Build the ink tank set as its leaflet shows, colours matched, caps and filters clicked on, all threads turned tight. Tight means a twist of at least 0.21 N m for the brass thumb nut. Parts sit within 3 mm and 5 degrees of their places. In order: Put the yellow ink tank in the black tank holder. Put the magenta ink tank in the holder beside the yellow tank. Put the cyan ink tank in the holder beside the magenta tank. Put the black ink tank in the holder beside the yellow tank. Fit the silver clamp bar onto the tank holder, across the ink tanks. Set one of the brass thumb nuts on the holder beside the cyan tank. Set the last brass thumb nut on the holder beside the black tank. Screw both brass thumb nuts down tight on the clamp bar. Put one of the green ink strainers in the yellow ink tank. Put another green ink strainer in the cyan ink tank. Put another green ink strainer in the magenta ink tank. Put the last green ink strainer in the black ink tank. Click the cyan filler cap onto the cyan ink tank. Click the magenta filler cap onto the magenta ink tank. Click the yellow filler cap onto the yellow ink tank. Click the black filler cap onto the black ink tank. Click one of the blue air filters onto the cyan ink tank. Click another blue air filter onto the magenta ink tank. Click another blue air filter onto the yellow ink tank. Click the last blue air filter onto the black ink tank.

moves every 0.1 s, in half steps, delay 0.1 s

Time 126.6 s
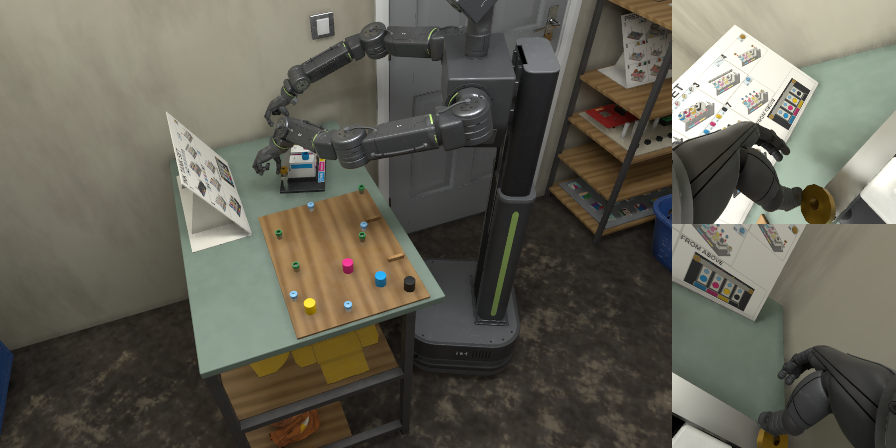C543 R429756662500600500401500512044t518511604i520567605m505568605r492534555l482532550e522687671 L427757590500600500599500487040t512485604i519433605m505432605r491466556l482467550e500695531

R527500529t492501500 L526498528t503502501
R536500522t491496500 L534498519t502504501
R540500508t492491501 L539498506t502508501
R542502494t494487501 L539500494t501511501e495494473
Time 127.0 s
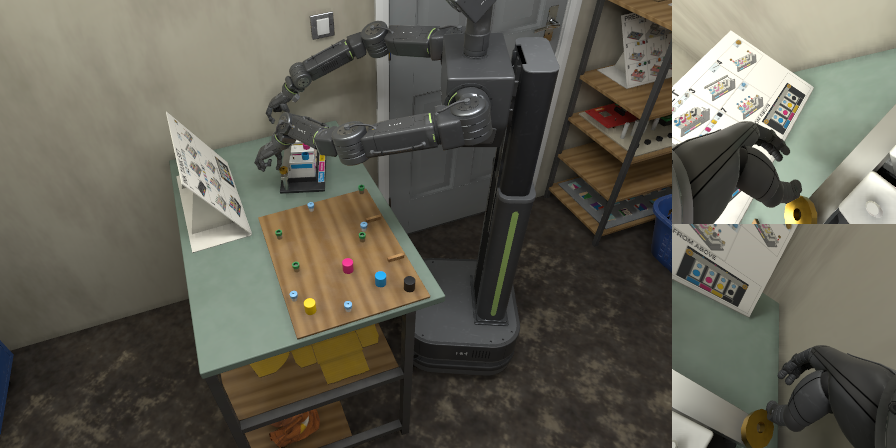C543 R430756667500600500401500513032t514523603i520567605m505568605r492534555l482532550e525687674 L429757595500600499599500487034t513479604i519433605m505432605r491466556l482467550e500695534

R535500479t498484502 L533500477t499514501e495496465
R524498467t502485502 L522500464t497514501
R506496461t504490501 L507500458t495512500
R492498462t504495500 L491500458t492508499
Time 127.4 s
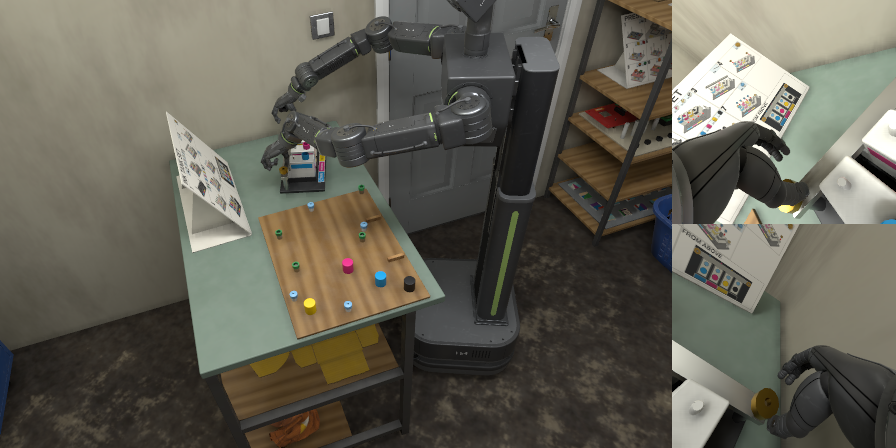C543 R435756666500600500401500512046t507509604i520567605m505568605r492534555l482532550e528685678 L434756594500600499599500487043t519488605i519433605m505432605r491466556l482467550e499694529

R480500470t504501500 L477500467t491503499
R473500481t503505500 L471500477t491497499
R471500493t502507500 L468498493t495495500
R471498506t501508500 L471498506t498493500
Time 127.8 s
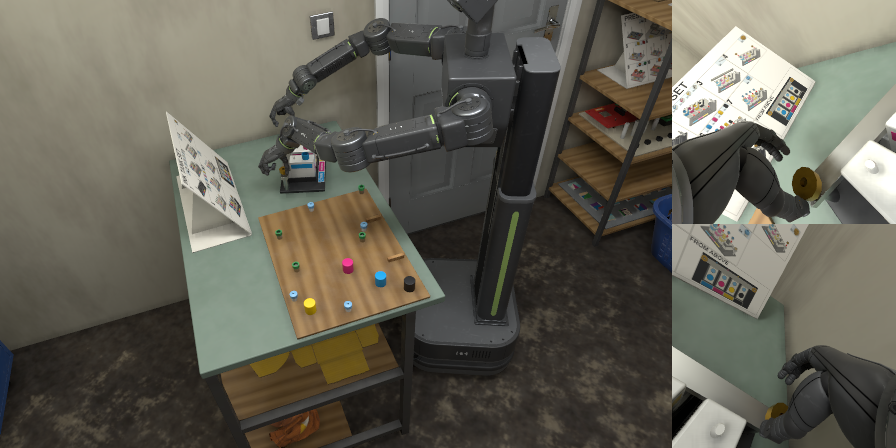C543 R433756661500600500401500512051t512505604i520567605m505568605r492534555l482532550e525686675 L432757589500600500599500487053t510498604i519433605m505432605r491466556l482467550e499695526

R478498518t500510500 L478498518t502494501
R487498529t498510500e487506482 L488498526t504495501
R500498534t496509500 L500500531t506496501
R512498537t494506499 L513500534t507497500
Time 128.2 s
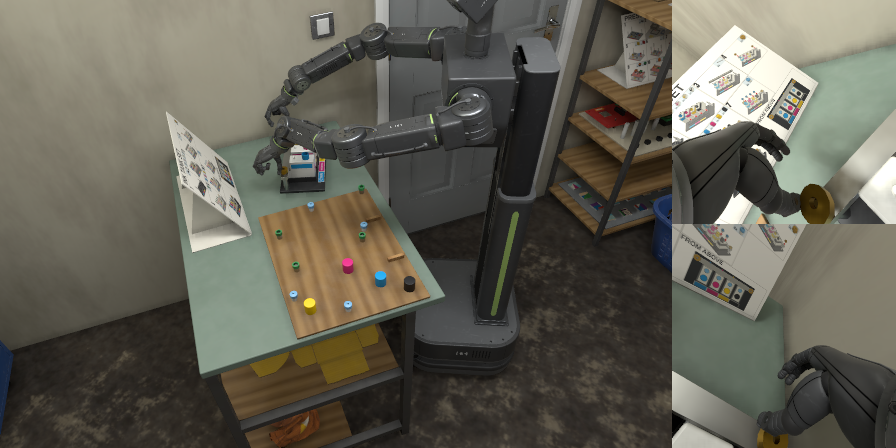C543 R429756662500600500401500512044t518511605i520567605m505568605r492534555l482532550e523688671 L427757590500600500599500487045t508490604i519433605m505432605r491466556l482467550e500695531

R527500532t492502499 L526500531t508499500
R538500523t491497500 L536500525t508502500
R542500509t491492501 L542500509t508507501
R542500494t493487501 L542500494t506511501
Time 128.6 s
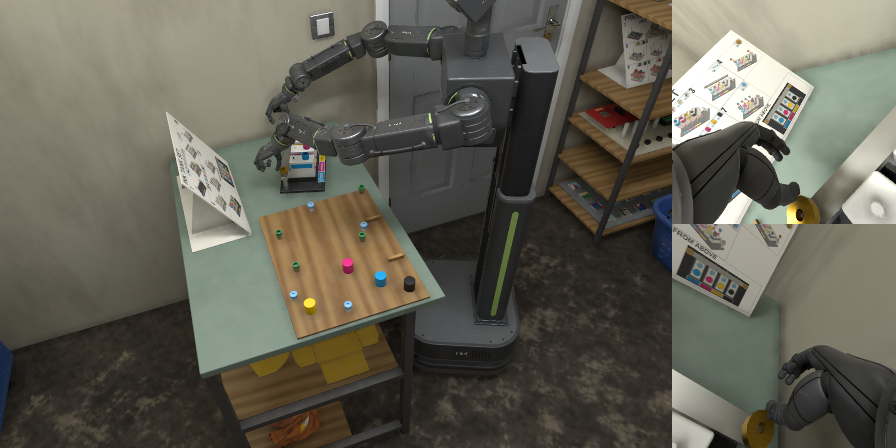C543 R430756666500600500401500513031t514524603i520567605m505568605r492534555l482532550e525686674 L429757594500600500599500487034t512479603i519433605m505432605r491466556l482467550e500695534

R535500479500500500500t497484502 L535500479t502513501
R523498465t502485501 L523500465t498513501e495496463
R506498461t504490501 L506500461t496510501e496494470
R492498462t505495500 L491500461t495505500
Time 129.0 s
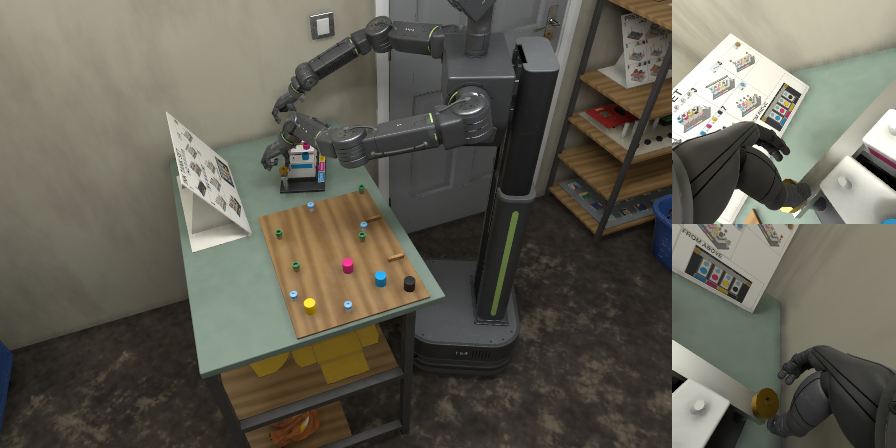C543 R436756666500600500401500513045t506510604i520567605m505568605r492534555l482532550e528685678 L434757594500600499599500487045t520490604i519433605m505432605r491466556l482467550e499695529

R480500473t504501500 L479500468t494501500
R472500482t503505500 L471500477t493497500
R470500492t502506500 L468500490t492492500
R470498504t501508500 L469500503t493488500
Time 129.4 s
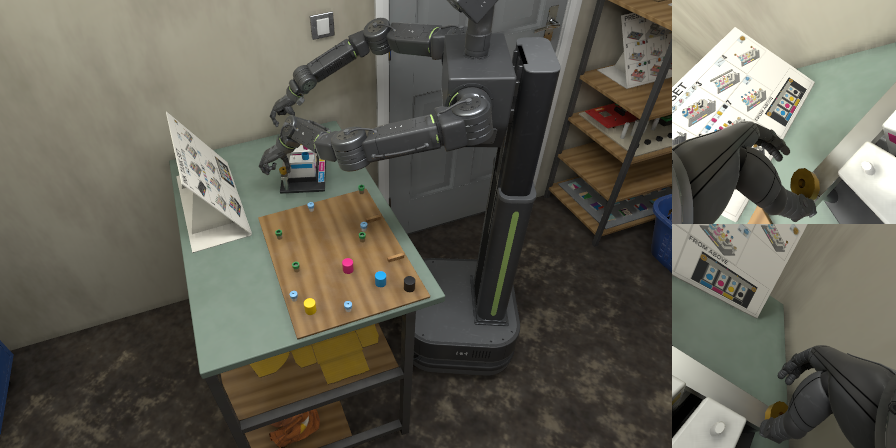C543 R433757661500600500401500513051t512504604i520567605m505568605r492534555l482532550e525686675 L432757589500600500599500487056t516501604i519433605m505432605r491466556l482467550e499694526

R476498518t500510500 L474500516t497486500
R485498528t499510500 L485498526t501487500
R500498534t497509500 L500498531t503491500
R515498537t494506500e510498512 L514498533t504495500
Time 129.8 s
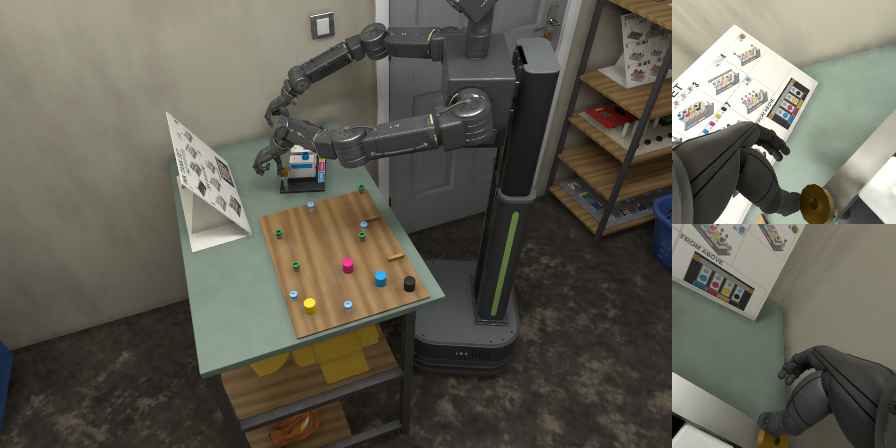C543 R429757662500600500401500513045t518510605i520567605m505568605r492534555l482532550e523688671 L427757590500600500599500487043t508488604i519433605m505432605r491466556l482467550e500695531

R528498531t492502500e514490523 L527498527t504499500
R536500522t491497500 L535498520t504502501
R540502508t492492500 L539500506t505506501
R542502494t494487500 L539500494t505511502
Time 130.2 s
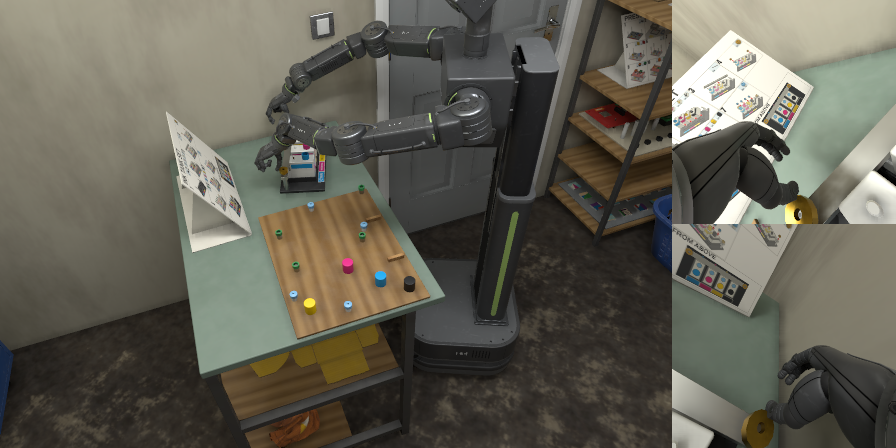C543 R430756666500600500401500513031t514524603i520567605m505568605r492534555l482532550e524686674 L429757595500600500599500487033t510478603i519433605m505432605r491466556l482467550e500695534

R535500479t497483501 L535500479t503515502
R524498467t501483501 L523500465t499517501
R509498461t504487501 L507500458t495516500
R494498461t505493500 L491500458t493512500
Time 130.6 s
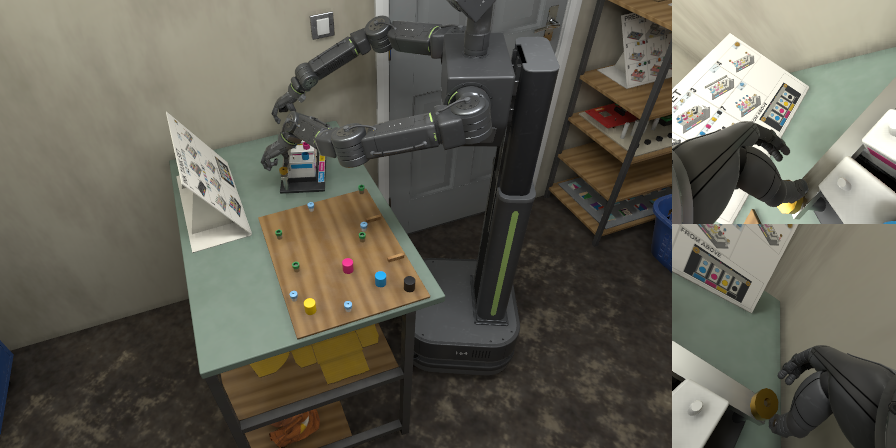C543 R435757666500600500401500513045t506510604i520567605m505568605r492534555l482532550e528685678 L434757594500600499599500487040t520485605i519433605m505432605r491466556l482467550e499695529

R480498470t505497500 L479500465t492506500
R473500481t503504501 L471500477t491499500
R469500494t502507501 L470500492t494494500
R472500507t501507501 L470498504t496492500
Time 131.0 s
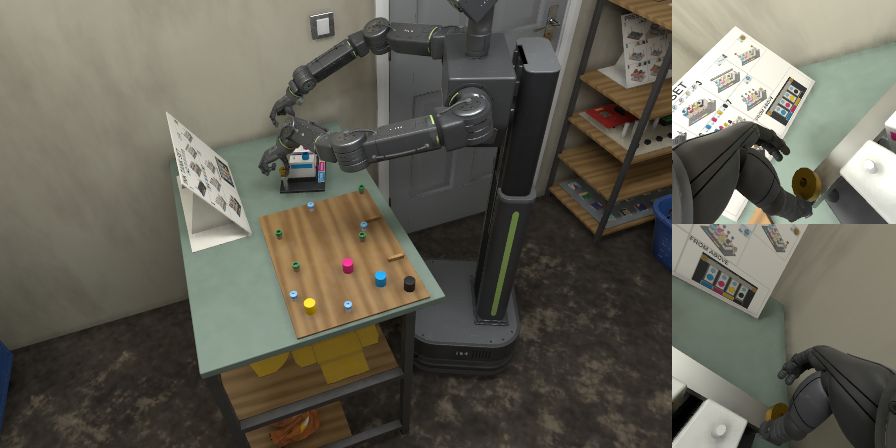C543 R433757661500600500401500512051t512504604i520567605m505568605r492534555l482532550e525685674 L432757589500600500599500487055t512500604i519433605m505432605r491466556l482467550e499695526

R478498518t500508500 L478498518t499492500
R486498527t498509500 L488498526t502492500
R500498534t495509499 L500500531t504494500
R514498535t492507499 L514500533t505496500e503496531
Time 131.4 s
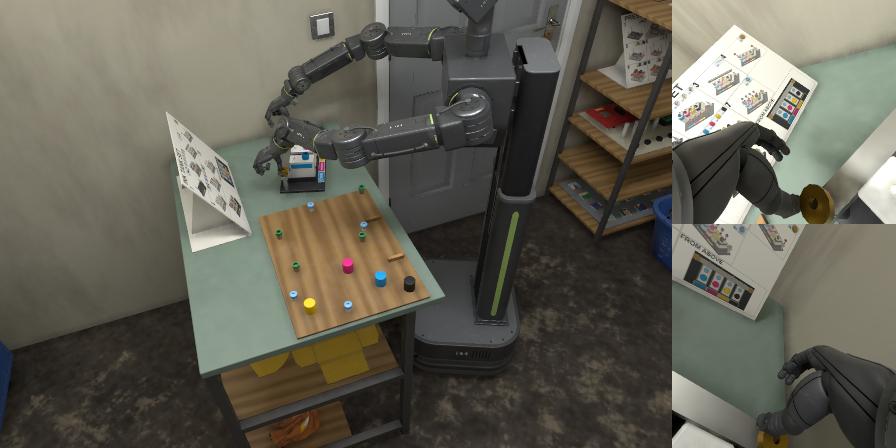C543 R429757662500600500401500513047t519508605i520567605m505568605r492534555l482532550e522687670 L427757590500600500599500487046t507491604i519433605m505432605r491466556l482467550e500695531

R527498532t490504499 L527500529t507498500
R536500525t490498500 L536500525t508500501
R542500509t490493500 L540500511t508505501
R543502495t493488501e515486524 L540500495t508511502
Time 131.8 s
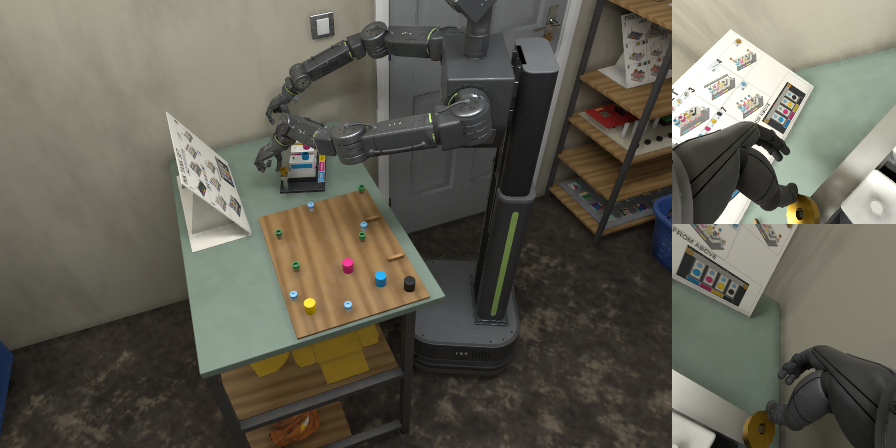C543 R430756666500600500401500513031t514524603i520567605m505568605r492534555l482532550e525687674 L429757594500600500599500487034t509479603i519433605m505432605r491466556l482467550e500694534

R535500479t497484502 L535502479t504514502
R526498468t501484502 L526500465t500515501
R527496470t504489501 L527502467t496512500
R532498479t505494500 L532502473t494509500
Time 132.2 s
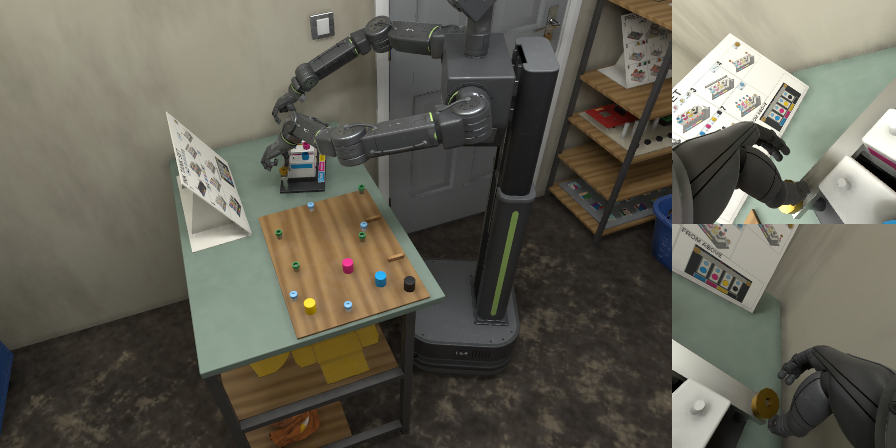C543 R436757666500600500401500513045t506510604i520567605m505568605r492534555l482532550e528685678 L434757594500600500599500487042t521487605i519433605m505432605r491466556l482467550e499694529

R529498488t505502500 L528500484t493504500
Rt503505500 Lt496498500
Lt497494500
Rt501503500
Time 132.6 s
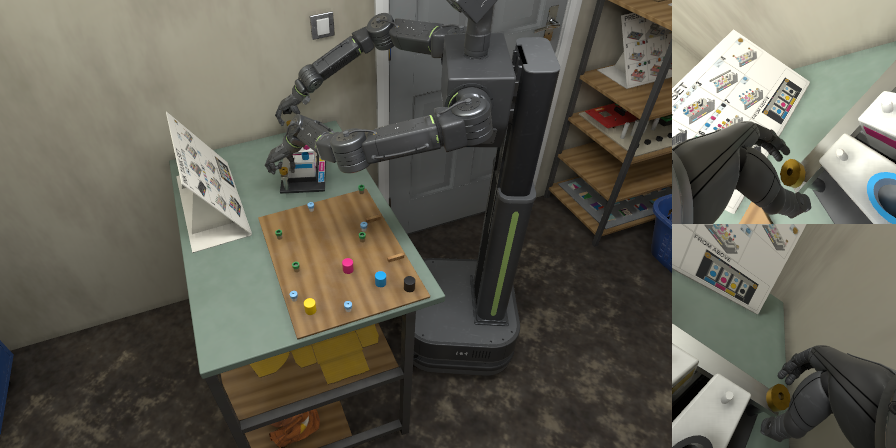C543 R439757663500600500401500513047t512508604i520567605m505568605r492534555l482532550e530684680 L438757591500600500599500488050t514495604i519433605m505432605r491466556l482467550e499694524

hold
Lt500498500
hold
hold
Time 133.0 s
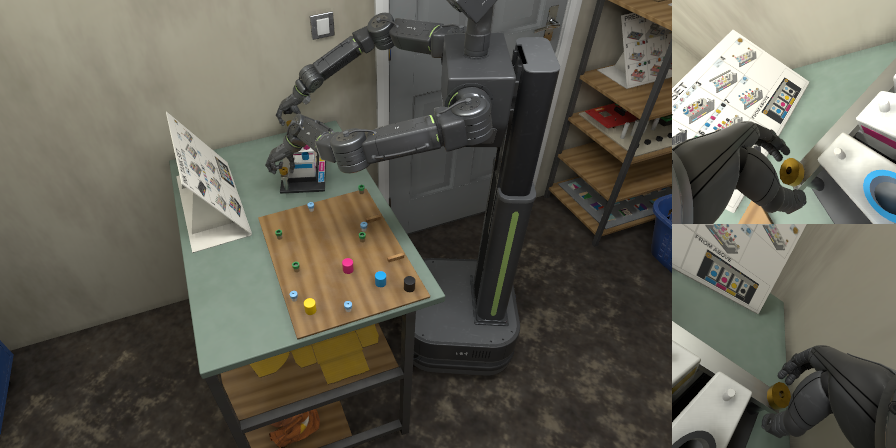C543 R439757663500600500401500513045t512510604i520567605m505568605r492534555l482532550e530683680 L438757591500600499599500487044t512489604i519433605m505432605r491466556l482467550e499694524

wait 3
R489498499 L489498499
R476498499 L476498499
R470498492 L471498493
R472498482 L470498483
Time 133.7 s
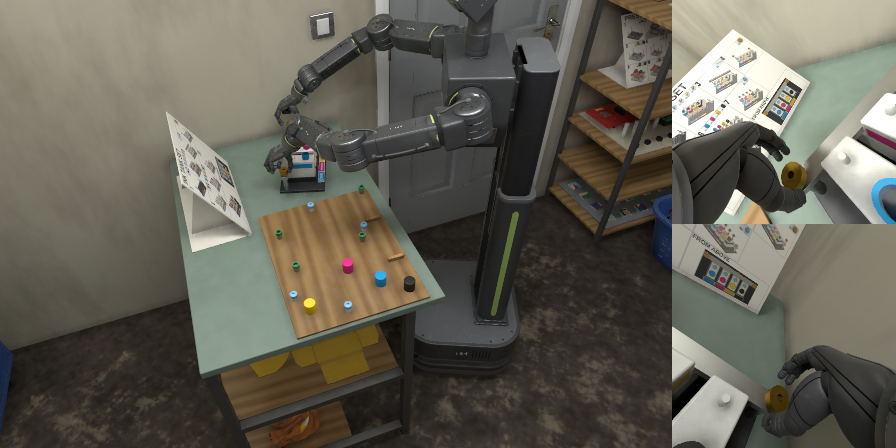C543 R437757663500600500401500513045t512510604i520567605m505568605r492534555l482532550e529684679 L436757591500600499599500487045t512490604i519433605m505432605r491466556l482467550e499694525

R472498479 L471498477
R469498482t500503500 L468500480t499493500
R465500493 L464500491t500490500
R468500506t500507500 L465500505t501489500
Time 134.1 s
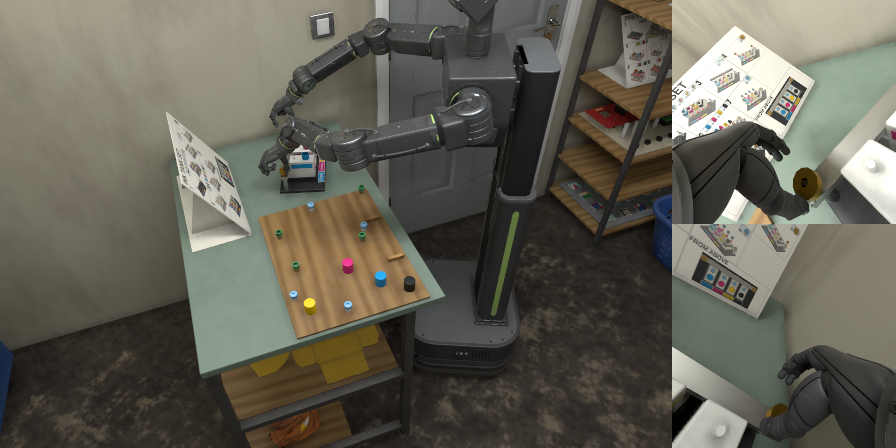C543 R433757661500600500401500512049t513506604i520567605m505568605r492534555l482532550e525685674 L432757588500600499599500487051t511496604i519433605m505432605r491466556l482467550e499695526

R476500518t499508500 L474498519t502489500
R487498529t498509500 L487498529t504491500
R503498534t496507500 L501498533
R515498537t494505499 L515498534
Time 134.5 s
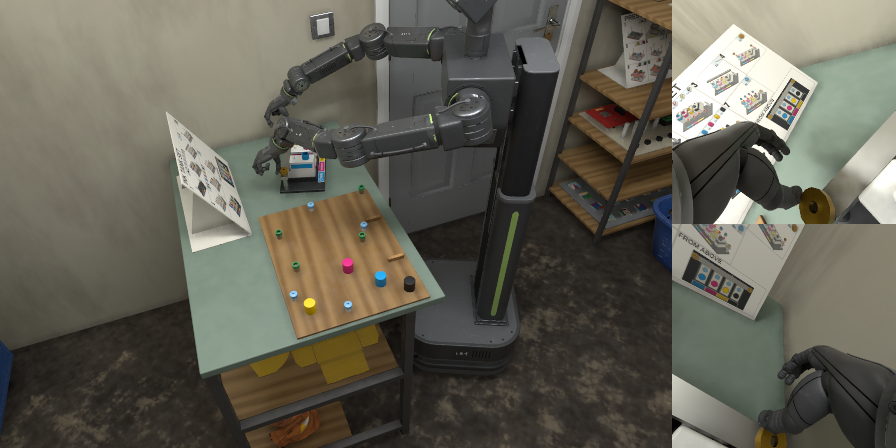C543 R428757662500600500401500513042t518513605i520567605m505568605r492534555l482532550e522687670 L427757591500600500599500487039t512484604i519433605m505432605r491466556l482467550e500695531

R527498532t492501499 L525498526t502501500
R536500522t491496500 L534498519t502504500
R540500508t492491501e519486529 L538498505t502507501e496494483
R542502494t494487501 L539498491t502511501
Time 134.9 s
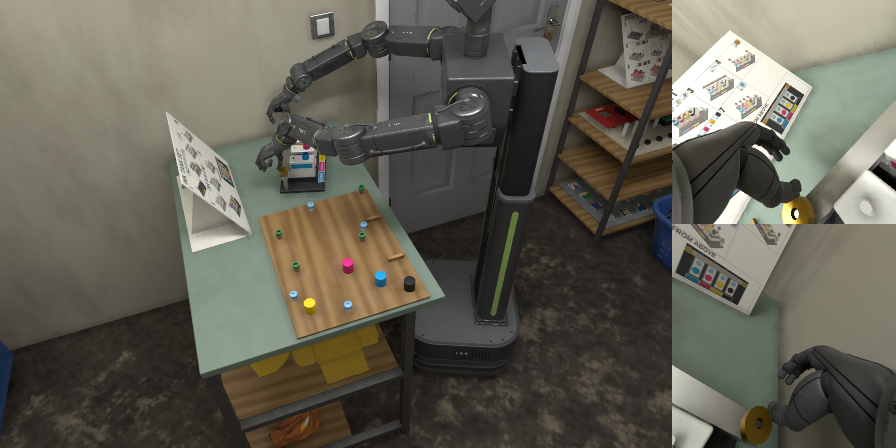C543 R431757667500600500401500513032t512523603i520567605m505568605r492534555l482532550e525687674 L430757595500600500599500487033t514478603i519433605m505432605r491466556l482467550e500695534

R535500479t498484501 L533500477t499513501
R523498465t502486501 L523500465t497514501
R506496461t504490501 L508500460t494513500
R494498461t505495501 L491500458t492509500
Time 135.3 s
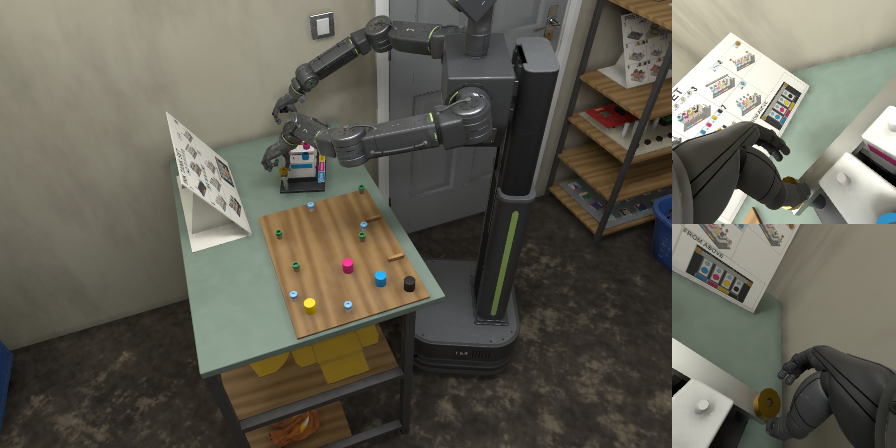C543 R436757665500600500401500513047t507508604i520567605m505568605r492534555l482532550e527685678 L435757594499600500599500487045t520490605i519433605m505432605r491466556l482467550e499694529

R481500471t504502500 L477500467t491503500
R473500481t503506500 L470500476t491498500
R469500494t502506500 L467500491t493493500
R471498506t501508500 L470500504t497493500
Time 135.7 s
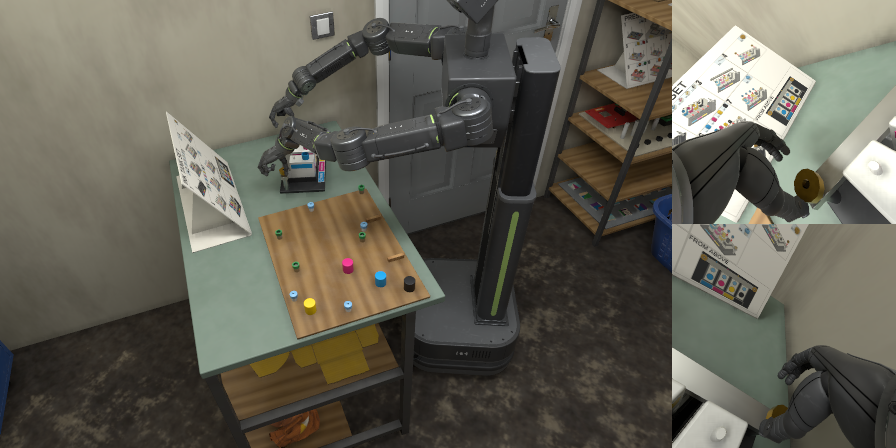C543 R433757660500600500401500513051t513504604i520567605m505568605r492534555l482532550e525685674 L431757588500600500599500488052t510497604i519433605m505432605r491466556l482467550e499694526

R478498518t500509500 L478500518t500492500
R486498527t498510500 L486498524t503495500
R500498534t495508500 L485498523t505496500
R511500538t493506499 L481494518t506498500
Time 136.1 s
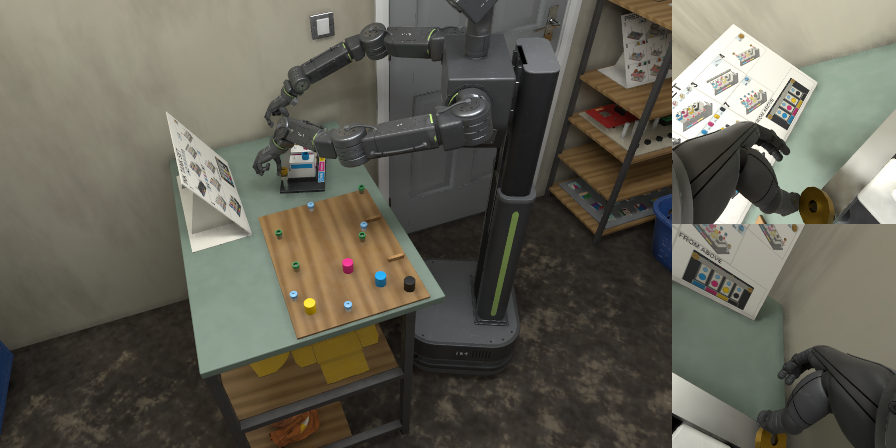C543 R428757662500600500401500513043t519512605i520567605m505568605r492534555l482532550e522687670 L427758591500600500599500487044t507489604i519433605m505432605r491466556l482467550e500695531

R509500536t491502499 L485484510t506499500
R503498534t491497500 L497470503501496502500t503500500
R498486523t492493500 L526470497501484502500t501501500
R501470507500496500500t498493501 L554480489501470502500e490482466
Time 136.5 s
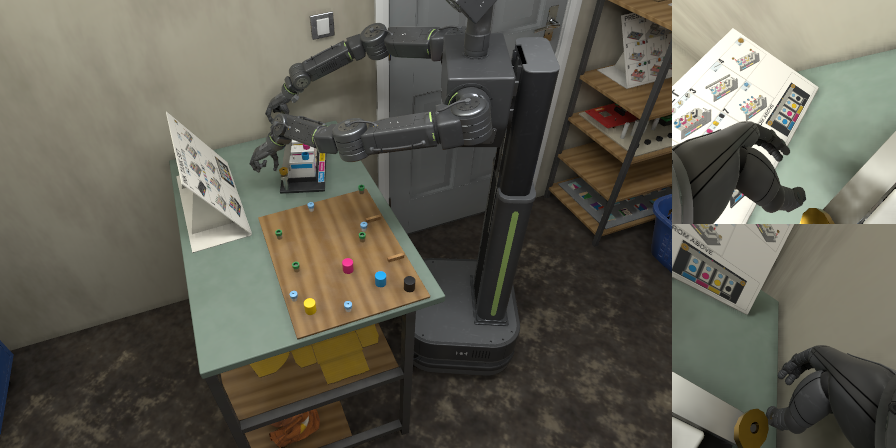C543 R429757668500600500401500513038t511517604i520567605m505568605r492534555l482532550e523688672 L425755593500600500599500488043t513488604i519433605m505432605r491466556l482467550e500695536

R522470489500484500500t502495501 L575492487500458500500
R546478474500470500500 L581496485500448500500
R566490466501458502500t503499500e543482555 L565498490500428500500e501494520
R570496462500448500500 L542498494500412500500e507488565
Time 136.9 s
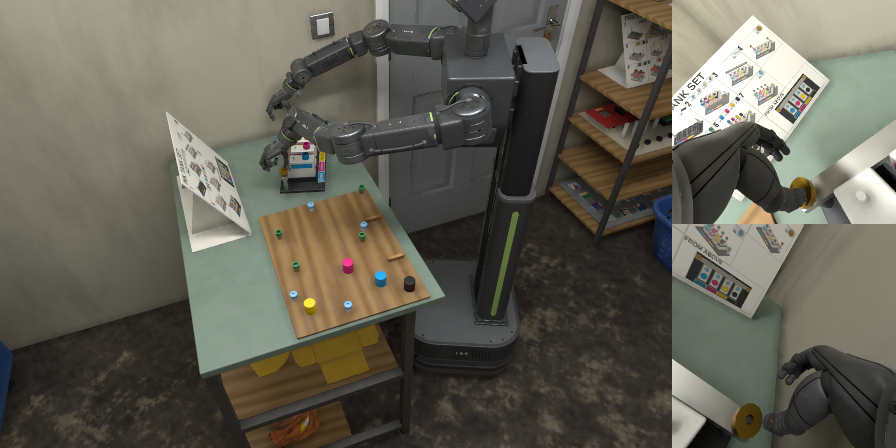C543 R432754667500600500400500504044t511511605i520567605m505568605r492534555l482532550e525686675 L435754591500600500600500510043t513488604i519433605m505432605r491466556l482467550e499692531

R554498471500438500500 L520498496499426498500e509486573
R534498482499426498500 L509498498499452498500
R516498492500418500500
R508498494500416500500
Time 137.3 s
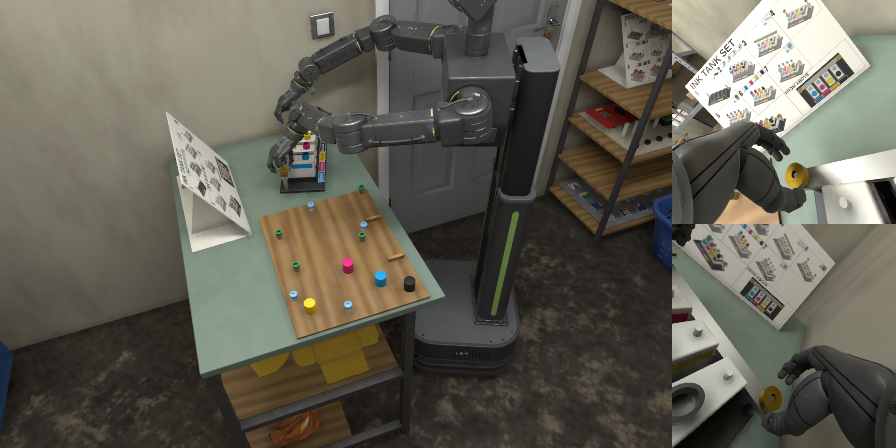C543 R439754664500600501404500472044t513511604i520567605m505568605r492534555l482532550e531686681 L438754591500600500590500544043t513488604i519433605m505432605r491466556l482467550e500690538

R505498493498436501500
hold
hold
hold
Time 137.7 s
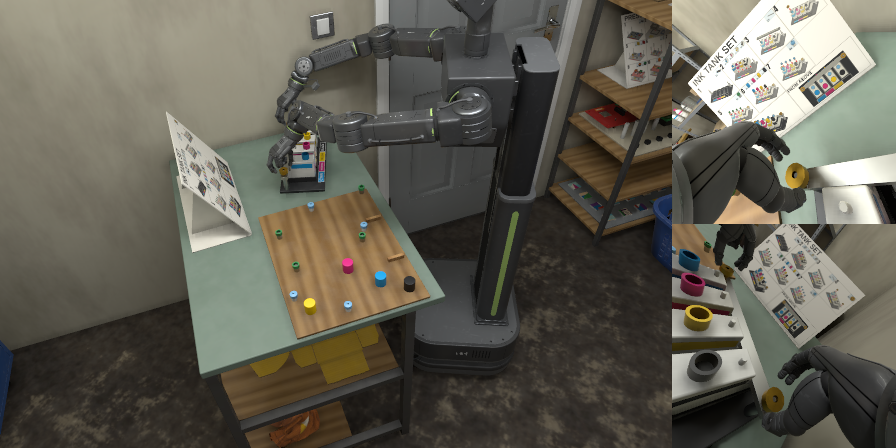C543 R439754663500600500418500443044t513511604i520567605m505568605r492534555l482532550e530691678 L438754591500600500589500546043t513488604i519433605m505432605r491466556l482467550e500690539

hold
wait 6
R502506499t500502500i500498500m500498500 L503506497t499498501i500502500m500502500
R502514499t500505500i500495500m500495500 L503516497t499495501i500505500m500505500
R502520499i500495500 L503520497
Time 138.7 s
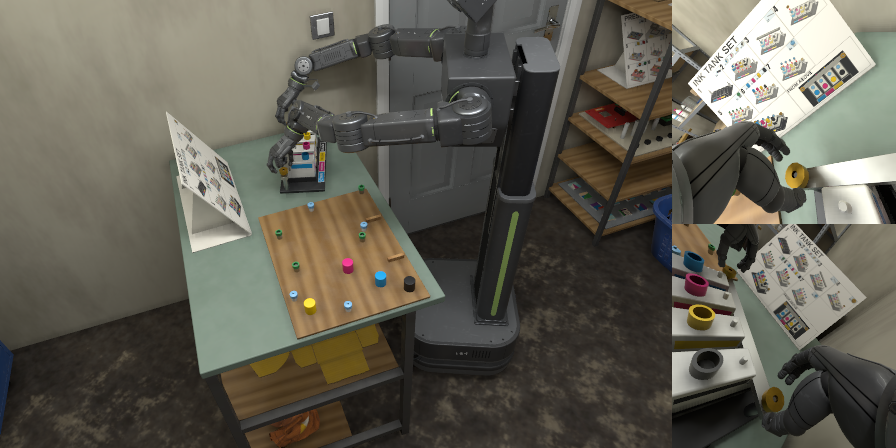C543 R440754663500600500419500442044t513511604i520567605m505568605r492534555l482532550e529692678 L438754591500600500589500546043t513488604i519433605m505433605r491466556l482467550e500690539

R502520499t500505500i500495500m500496500 L503518497t500495500i500505500m500505500
Rt500504500i500495500m500496500 L503512497t500495500i500505500m501505500
Rt500504500i500495500m500496500 Lt500495500i500505500m501505500
Rt500504500i500495500m500496500 Lt500495500i500505500m500505500
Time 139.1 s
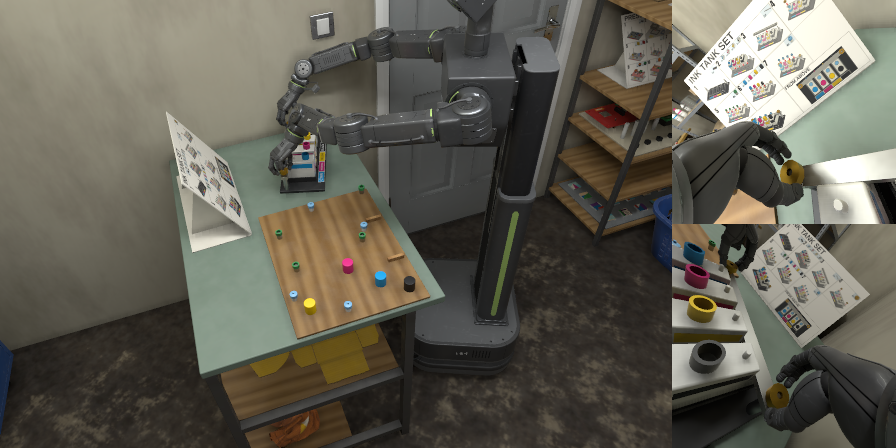C543 R439757663500600500419500442032t513517605i520561605m505562605r492534555l482532550e529694677 L438757591500600500589500546031t513482605i519439605m505439605r491466556l482467550e500692540

Rt500504500i500494500m500496500 Lt500500499i500505500m500505500
Rt500504500i500499500m500496500 Li500505500m500505500
Rt500501500i500498499m500499500 Lt500496499i500501499m500501499
Rt501509498i499494498m500497499r500500499l500501499 Lt501486497i500504498m500503498r500500499l501500499
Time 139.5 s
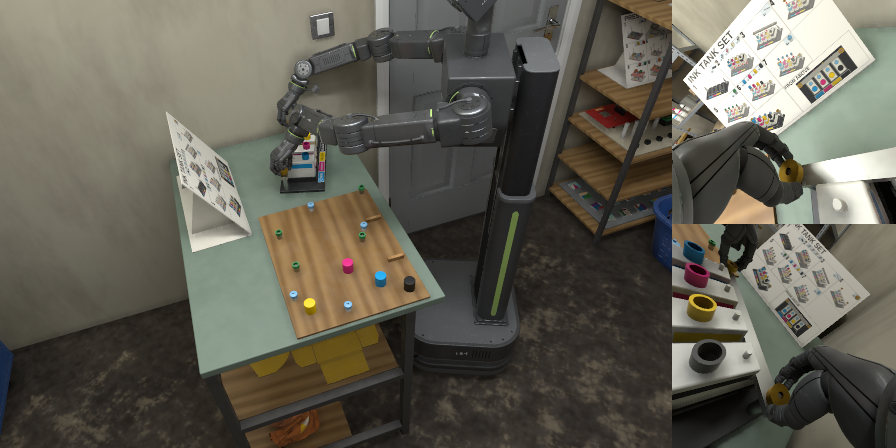C543 R439757663500600500419500442025t513520605i520557606m505558605r492534555l482532550e529694677 L438757591500600500589500546025t513482605i520444606m506444606r491466556l482467550e500692540

Rt501517495i499490497m500493497r500500497l500500498 Lt502478495i499507498m499507497r500500497l501500498
R503498497i499491498l501500498 Lt502475492i499511497m499510496
Ri499490498m500492498l501500498 Ll501500498
R502498496500502500500r500500498l501500498 L500498497500502500500m500511496r500500498l501500498
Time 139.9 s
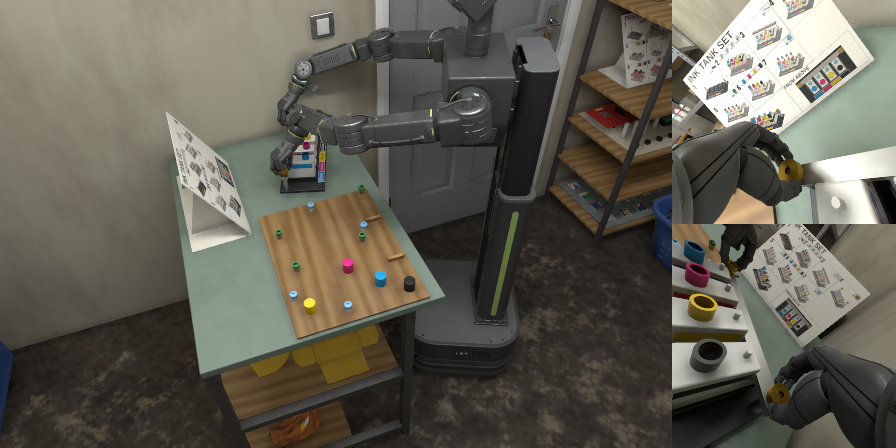C543 R439757663500600500419500442022t513522604i521556605m505558605r492534553l483533548e529694677 L439757591500600500589500546022t513479604i520445605m505444605r491467553l482467548e500692540

R503498497500518500500r500500498l500500498 L500498497500518500500r500500498
R503498497500536500500i498492498m499492497r500500498l500500498 L500498497500536500500i498510497r500500498l500500498
R503498497500550500500 L502498496500550500500
R503498497500554500500t503517495i498491497m499491497r500500498l500501498e507464518 L502498496501556502500r500500498l500500498
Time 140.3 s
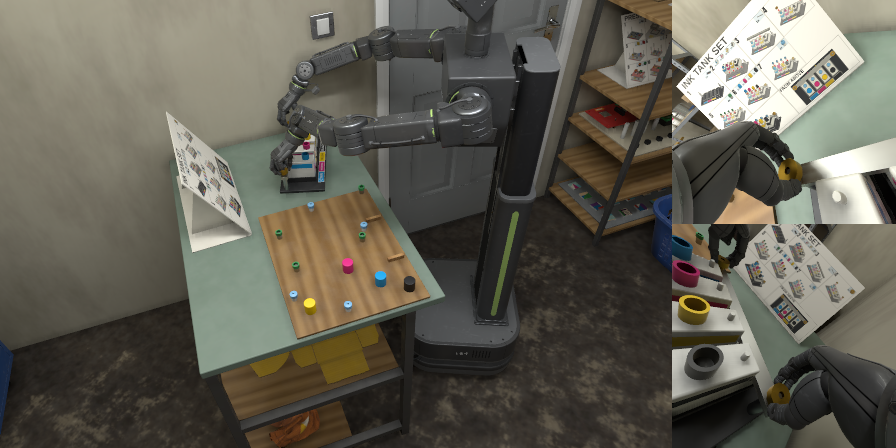C543 R439757663500600500413500450022t512522604i521555606m505558605r492534551l483533545e530693678 L438757591500600500593500536021t513479604i520445605m505444605r492467551l482467546e500692538

R503498497500550500500t503518495i498490497r500500498 L502498496501550502500
R503498497500540500500t503520493i498489496m500490496 L502498496501542502500
R503498497500526500500t503521493m500489496r499501498l500501499 Lr500499498l500499499
Rt502521493 L502498499500516500500
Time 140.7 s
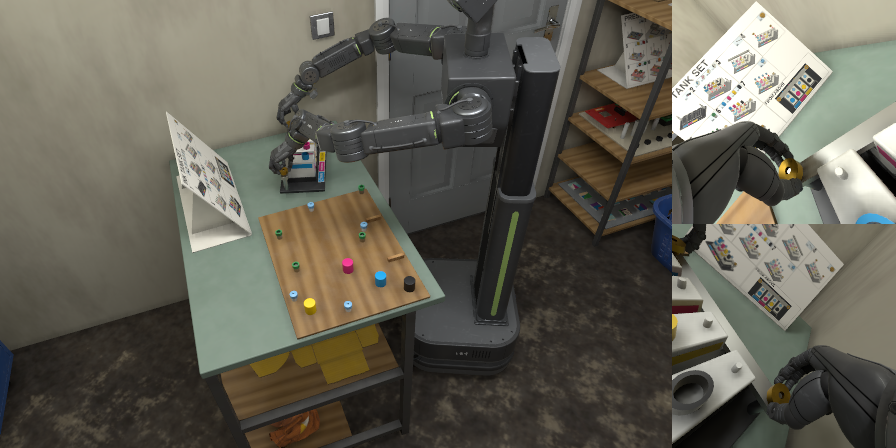C543 R439757663500600500404500474021t513523604i520555605m505558605r492534549l482534544e531688680 L439757591500600500599500512021t514478604i520445605m505445605r492467549l482467544e499691530

R503496497500506500500
hold
Lt499478493r500499499l500499499
hold
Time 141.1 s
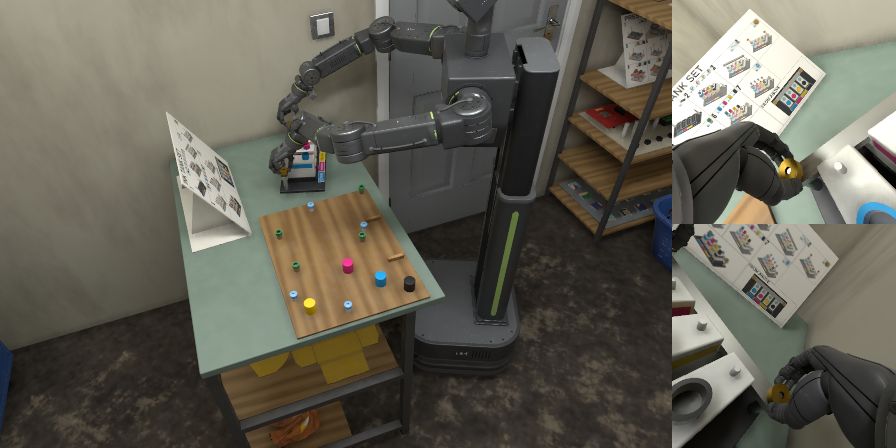C543 R439757663500600500403500477021t513523604i520555605m505558605r491535548l482534543e531687681 L439757591500600500600500507021t514478604i520445605m505445605r492466548l482466543e498691529

R503498497500504500500 L502498496500504500500
R503498497500522500500 L502498496500522500500
R503498497500544500500r500501499 L502498496500544500500
R503498497500562500500 L502498496500562500500r500499500
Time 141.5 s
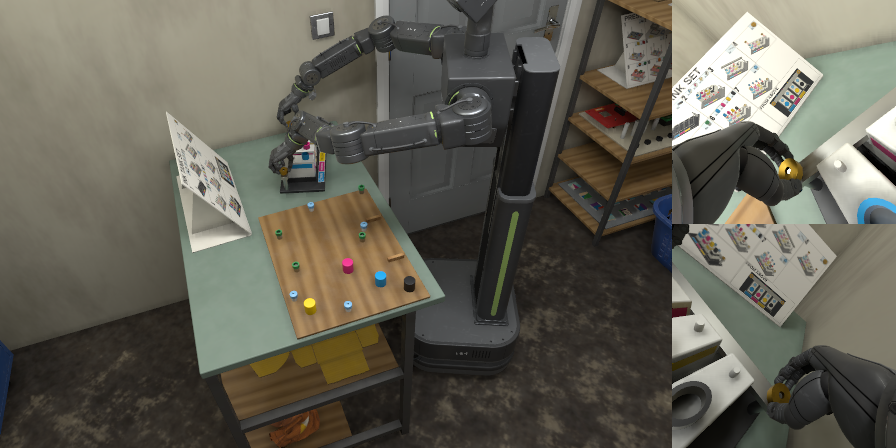C543 R439757663500600500402500482021t513523604i520555605m505558605r491535548l482534543e531686681 L438757591500600500600500502021t514479604i520445605m505445605r492465547l482465543e498691528

R503498497501570502500 L502498496501568502500
R503496497501562502500 L502498496501560502500
R502496499501548502500 L502498496501548502500
R502496499501530502500
